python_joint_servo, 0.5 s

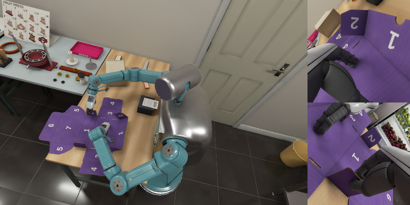R joints 76 26 -62 70 90 -68 -61, 606 -102 61, 17 0 -99, -2 100 0, 0, tips 15 40 124, 20 51 124, 4 52 126. L joints 57 24 -54 96 73 -72 -38, 470 21 15, 2 -4 -100, 2 100 -4, 96, tips 16 12 122, 21 -106 124, 4 -102 126. Torso joints 226. Base. Camera 283 551 1070, -8 -63 -77, -98 -8 16
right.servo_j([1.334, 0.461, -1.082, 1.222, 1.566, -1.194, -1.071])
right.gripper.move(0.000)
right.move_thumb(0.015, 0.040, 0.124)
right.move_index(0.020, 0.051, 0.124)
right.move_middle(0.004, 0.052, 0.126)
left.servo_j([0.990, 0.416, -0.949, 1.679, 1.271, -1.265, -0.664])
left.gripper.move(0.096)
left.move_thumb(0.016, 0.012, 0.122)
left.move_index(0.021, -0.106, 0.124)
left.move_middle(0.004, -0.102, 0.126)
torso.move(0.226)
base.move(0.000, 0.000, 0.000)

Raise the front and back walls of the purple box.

right.servo_j([1.329, 0.502, -1.077, 1.315, 1.576, -1.223, -0.998])
right.move_thumb(0.020, 0.077, 0.103)
right.move_index(0.019, 0.031, 0.112)
right.move_middle(0.005, 0.036, 0.116)
left.servo_j([0.980, 0.410, -0.970, 1.651, 1.251, -1.268, -0.668])
left.gripper.move(0.086)
left.move_thumb(0.016, 0.008, 0.122)
left.move_middle(0.004, -0.099, 0.128)
torso.move(0.225)
